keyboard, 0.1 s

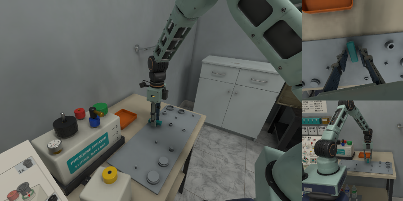R 34 428 594, 1 100 0, 37 0 93, 37. Base. Camera 1232, 2 47 88, 100 -3 0

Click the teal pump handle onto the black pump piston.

> f1 x28
